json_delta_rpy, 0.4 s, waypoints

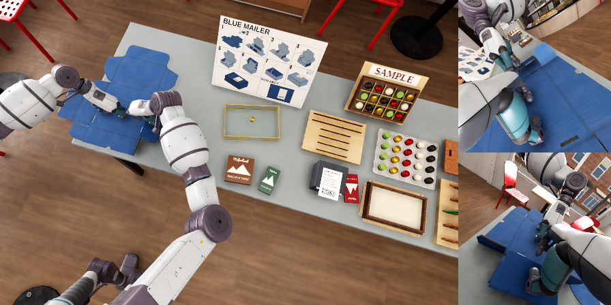R 734 34 840, -1 6 -100, 7 100 6, 18, tips 24 30 133, 26 83 133, 9 54 87. L 736 187 801, 0 -2 -100, -1 100 -2, 24, tips 24 -27 132, 25 -89 134, 9 -55 91. Base. Camera 376 -411 1936, 29 6 -96, 29 -96 2

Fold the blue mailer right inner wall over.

{"right": {"position": {"x": 1.3, "y": 7.9, "z": 11.6}, "rotation": {"roll": 7.3, "pitch": -0.4, "yaw": 0.0}, "grip": 0.32, "thumb": {"thumb_x": 0.9, "thumb_y": -16.7, "thumb_z": 2.1}, "index": {"index_x": -1.0, "index_y": 6.7, "index_z": 1.7}, "middle": {"middle_x": 0.0, "middle_y": 0.9, "middle_z": 5.5}}, "left": {"position": {"x": -0.9, "y": -1.2, "z": -7.6}, "rotation": {"roll": 0.0, "pitch": 0.1, "yaw": 0.0}, "grip": 0.21, "thumb": {"thumb_x": 0.0, "thumb_y": 0.5, "thumb_z": 1.0}, "index": {"index_x": 0.0, "index_y": -0.3, "index_z": 1.2}, "middle": {"middle_x": 0.0, "middle_y": 0.0, "middle_z": 0.1}}, "base": {"forward": 0.0, "left": -0.1, "turn_left": 0.0}}
